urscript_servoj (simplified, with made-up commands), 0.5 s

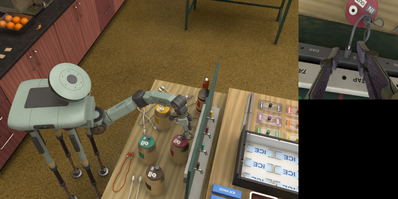R joints -16 116 69 59 83 107 142, 814 -188 364, 24 -11 -97, 19 98 -6, 34. Torso joints 540. Base. Camera 595 -1219 1822, 0 67 -75, 100 -4 -4
servoj([-0.2793, 2.0307, 1.1966, 1.0238, 1.4498, 1.8714, 2.4707])
rq_move(184)
set_torso([0.540])
set_base([0.000, 0.000, 0.0000])

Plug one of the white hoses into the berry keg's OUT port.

servoj([-0.3056, 2.0471, 1.1919, 1.0800, 1.4358, 1.8775, 2.2455])
set_base([0.000, 0.000, -0.0001])
